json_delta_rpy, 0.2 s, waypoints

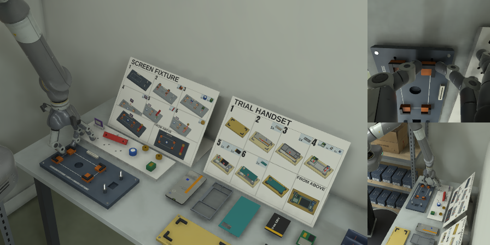R 561 66 40, 0 -6 -100, 96 -27 2, 23, tips 0 -25 175, 30 95 176, 0 22 177, -30 95 176. Base. Camera -378 -623 964, 79 21 -58, 31 -95 8

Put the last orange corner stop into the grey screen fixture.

{"arm": {"position": {"x": 0.0, "y": 0.3, "z": -0.6}, "rotation": {"roll": 0.0, "pitch": -0.1, "yaw": 0.0}, "grip": 0.06, "thumb": {"thumb_x": 0.0, "thumb_y": 1.0, "thumb_z": -0.5}, "index": {"index_x": 0.0, "index_y": -0.1, "index_z": 0.1}, "middle": {"middle_x": 0.0, "middle_y": -2.4, "middle_z": -0.9}, "ring": {"ring_x": 0.0, "ring_y": -0.2, "ring_z": 0.1}}}
